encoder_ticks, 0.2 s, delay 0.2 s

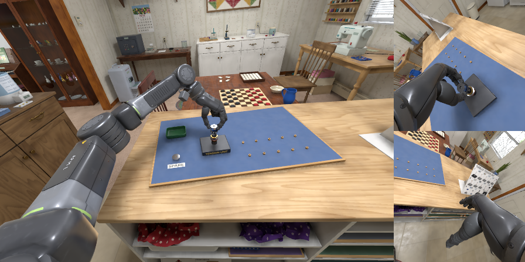R joints 9 130 28 120 111 -62 47, 429 -264 300, 0 0 -100, 100 0 0, 96, tips 15 -12 123, 21 106 124, 4 106 125, -13 107 122, -28 104 102. L joints 95 46 -70 64 107 -80 -48, 623 288 128, -1 0 -100, -42 91 0, 22, tips 15 -29 124, 23 -65 125, 6 -65 125, -10 -40 66, -22 -39 60. Torso joints 190. Base. Head 31 29. Camera 160 53 492, 66 46 -60, 52 -85 -8
2148,3521,2368,3411,3313,1342,2579,96,15,-12,123,21,106,124,4,106,125,-13,107,122,-28,104,102,3129,2572,1256,2776,3264,1142,1499,22,15,-29,124,23,-65,125,6,-65,125,-10,-40,66,-22,-39,60,190,0,0,2048,2406,2374

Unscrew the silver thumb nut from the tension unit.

2148,3521,2368,3412,3313,1342,2579,96,15,-12,123,21,106,124,4,106,125,-13,107,122,-28,104,102,3145,2618,1210,2867,3226,1232,1660,3,17,-49,117,23,-56,122,6,-57,121,-10,-40,61,-20,-40,55,191,0,0,2048,2406,2374
